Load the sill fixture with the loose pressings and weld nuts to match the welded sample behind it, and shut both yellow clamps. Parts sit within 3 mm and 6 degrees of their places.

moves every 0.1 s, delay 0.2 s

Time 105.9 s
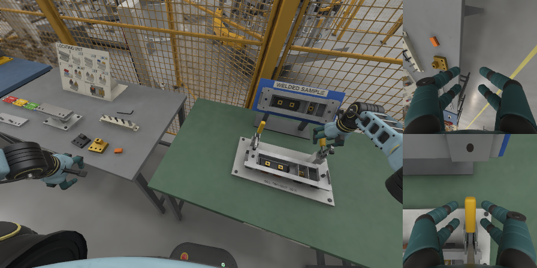C551 R636643356508597523594500467037t518474631i519527631m481526631r481474631e602569276 L385629312474592531481527406032t519524631i519476631m481476631r481524631e378525244

Rt500504500i500496500m500496500r500505500
Rt500504500m500496500
Rt500504500i500496500m500496500r500505500
Rt500504500i500496500m500496500r500504500
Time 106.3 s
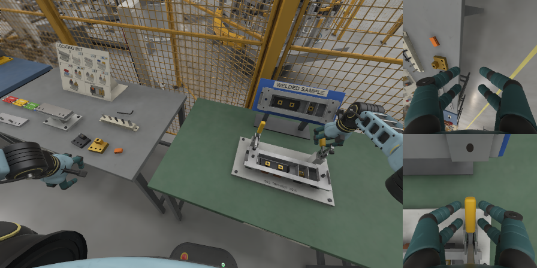C551 R636643356508597523594500467026t518479631i519522631m481521631r481480631e602569276 L385629312474592531481527406032t519524631i519476631m481476631r481524631e378525244

Rt500504500m500496500r500504500
Rt500504500i500496500m500496500r500504500
Rt500504500i500496500m500496500r500504500
Rt500504500m500501500r500505500
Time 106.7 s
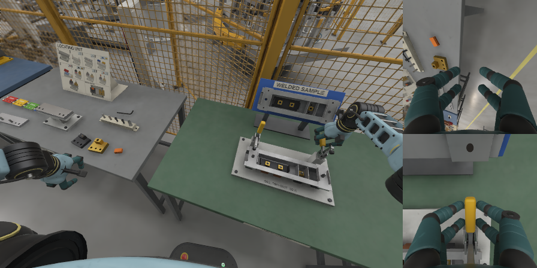C551 R636643356508597523594500467019t518483631i519518631m481517631r481484631e602569276 L385629312474592531481527406032t519524631i519476631m481476631r481524631e378525244

Rt501500500i500499500m500499500r500501500
Rt500510496i500484494m500483493r500516493
Rt500519490i500470483m500468482r500530482
Rt500526485i500462474m500460473r500538473
R500495497502500499500i500463476m500462475
R499487495506500497500t500524486
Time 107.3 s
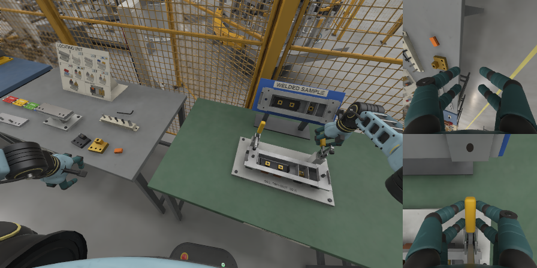C551 R636643356508597523594500467012t519487630i519515630m481515630r481487631e602569275 L385629312474592531481527406032t519524631i519476631m481476631r481524631e378525244

R498477490512500495500
R495467482518500494500
R492461472523500493500
R488458461526500493500
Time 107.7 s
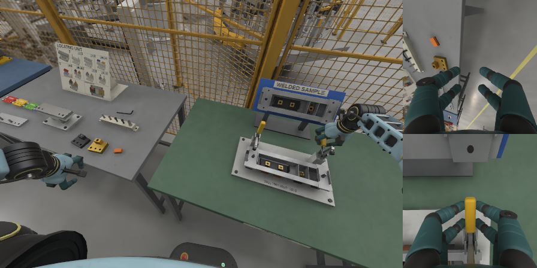C551 R635640355512595529594499467011t519487629i519514630m481514631r481487631e613565263 L385629311474592531481526406032t519524631i519476631m481476631r481524631e378525243

R485464455525500493500
R484474453523500494500
R485483458519500495500
R489492468515500496500t499524487i500464475m500473481r500529480
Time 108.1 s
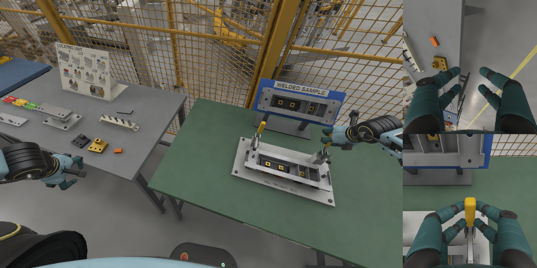C551 R633630347520583552594499467011t519487629i519514630m481514631r481487631e623561245 L385629311474592531481526406032t519524631i519476631m481476631r481524631e378525243

R492496479510499498500i500464476m500475481r500528479
R496497488
hold
R498496493501500500500
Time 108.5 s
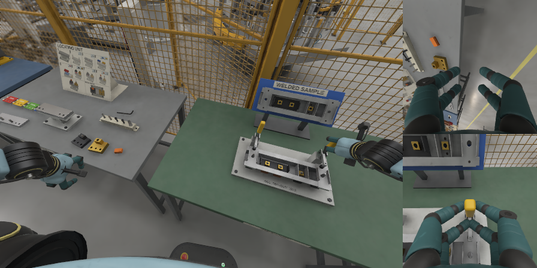C551 R629627338524570567594500467011t518487630i519514630m481504627r481494627e626558230 L385629312474592531481527406032t519524631i519476631m481476631r481524631e378525244

hold
hold
hold
R498498495t500513494i500480490m500486492r500515491
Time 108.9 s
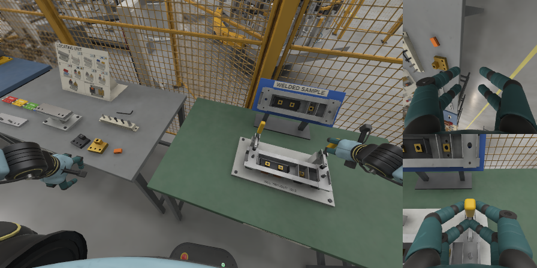C551 R628627336524570568594500467011t518487630i519514630m481504627r481494627e626558228 L385629311474592531481526406032t519524631i519476631m481476631r481524631e377525243

R498497495t500501500i500501500m500501500r500501500
R498492495t500498500i500502500m500502500r500498500
R498485495500500500500t500496500i500504500m500504500r500496500
R499477496496500501500t500489500i500510500m500513502r500487501
R500470495491501503500t500474501i500524500m500527504r500473503
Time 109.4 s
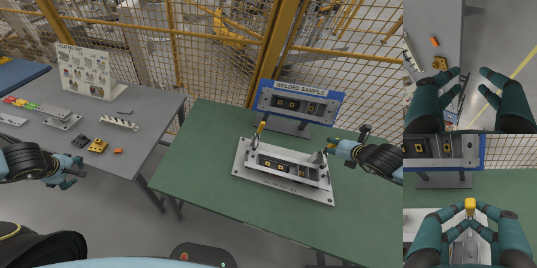C551 R628625336524570568594500467016t518485630i519517631m481507627r481492628e626557229 L385629312474591531481527406032t519524631i519476631m481476631r481524631e378525244

R497462491485500505500t500466501i500532500m500539504r500462503
R495456485481500507500t500472500i500528500m500536502r500465502 L500500500
R492453481479499508500m500525500r500476500
R492454481480499508500
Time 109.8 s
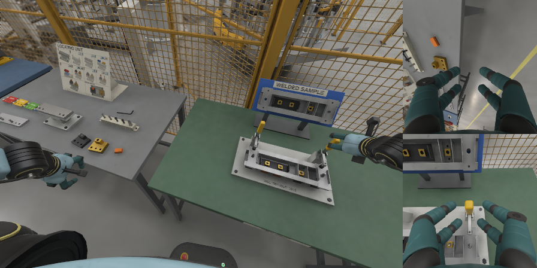C551 R628616335522577560594500466067t518457632i519540631m481534632r481465632e626555228 L385629312474592531481527406032t519524631i519476631m481476631r481524631e378526244

R492460483482499507500t500498500
R494468487486499505500m500503500
R496480491
R498489495r500499500
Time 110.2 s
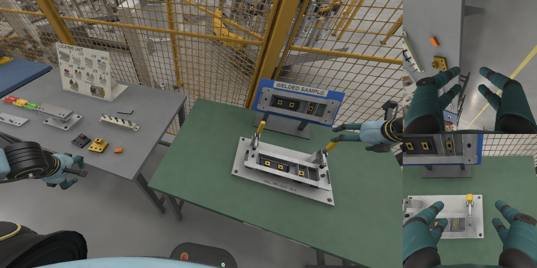C551 R626604330516588546594500467089t518447631i519552631m481551631r481448631e627553229 L385629312474591531481527406032t519524631i519476631m481476631r481524631e378526245

hold
hold
hold
hold
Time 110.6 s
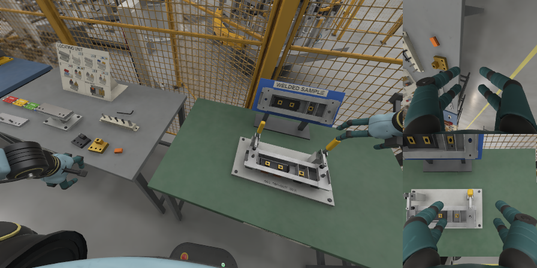C551 R625599327513591539595500467090t518447631i519552631m481553631r481447631e627553230 L385629312474592531481527406032t519524631i519476631m481476631r481524631e378526244

hold
hold
R500500499
hold
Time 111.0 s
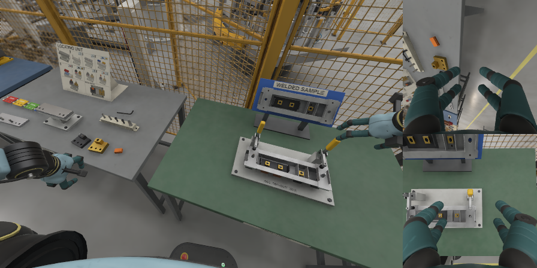C551 R625599327513591539594500467090t518447631i519552631m481553631r481447631e627553230 L385629312474591531481527406032t519524631i519476631m481476631r481524631e378526244

R501500499
hold
hold
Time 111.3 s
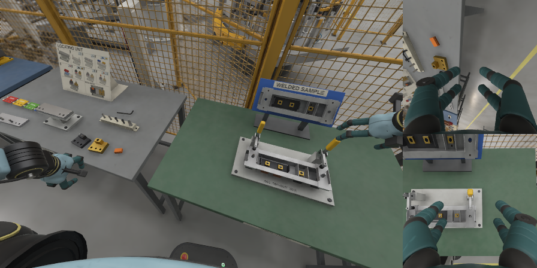C551 R625599327513591539594500467090t518447631i519552631m481553631r481447631e627553230 L385629312474592531481527406032t519524631i519476631m481476631r481524631e378526244

hold
hold
hold
hold
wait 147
done
